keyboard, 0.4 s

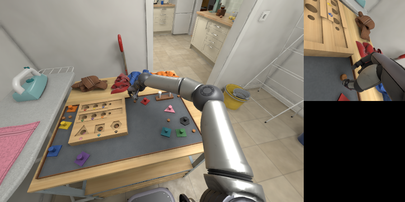R -116 497 492, 1 100 1, -79 0 61, 19, tips 13 18 105, 13 61 106, 6 37 62, -8 34 55. Base. Head -12 47. Camera 1401, 0 73 68, 100 0 0

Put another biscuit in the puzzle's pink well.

> d1 f7 w1
